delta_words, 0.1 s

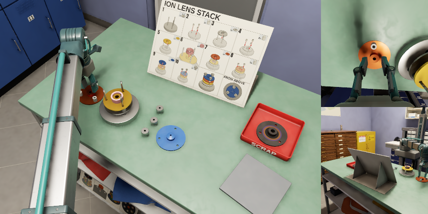R -298 799 741, 0 100 0, 90 0 -44, 37. Camera 845, -2 78 62, 100 3 0

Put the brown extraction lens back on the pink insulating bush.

R down 22 tipaway 0
